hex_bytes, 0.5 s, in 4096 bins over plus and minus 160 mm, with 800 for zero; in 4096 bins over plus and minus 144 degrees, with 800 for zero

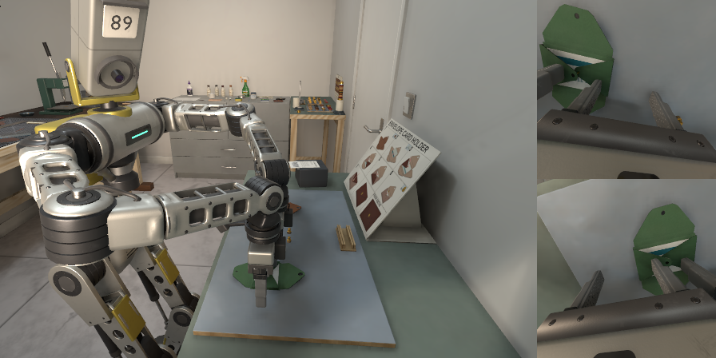R -10 455 524, 0 100 0, 7 0 100, 80. L 15 465 663, 0 100 -1, 7 1 100, 80. Base. Camera 494, 0 38 93, 100 0 0

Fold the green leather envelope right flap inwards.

7FD807891800800800459800800800800800800459800800800
